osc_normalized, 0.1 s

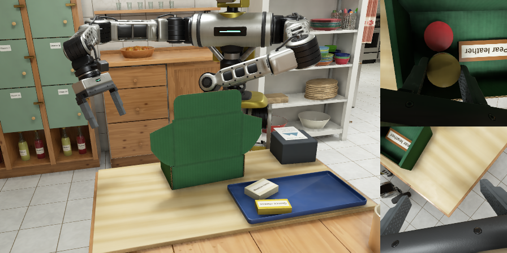R 527 -301 994, 10 39 -91, 97 -25 0, 110. L 393 -19 860, 27 7 -96, 26 -96 0, 48. Base. Camera 1350 137 1302, -91 -22 -36, -22 97 -3

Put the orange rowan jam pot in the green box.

[0.000, 0.000, 0.000, 0.000, 0.000, 0.000, -1.00, 0.001, 0.000, -0.056, 0.000, 0.000, 0.000, 0.32, 0.000, 0.000, 0.000]
